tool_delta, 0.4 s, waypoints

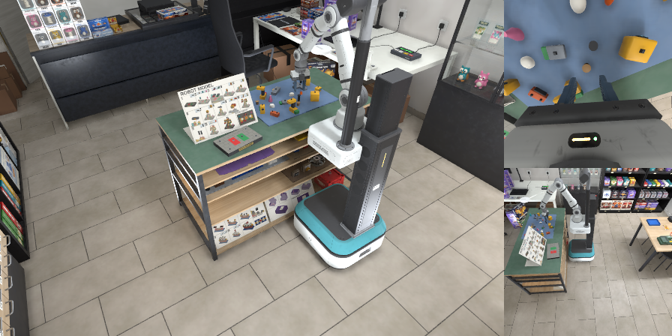R 259 997 1901, 1 100 0, 98 -1 18, 43. Base. Camera 1120, -3 65 76, 100 4 0

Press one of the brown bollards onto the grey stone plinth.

R499496532501500500500 B500500500
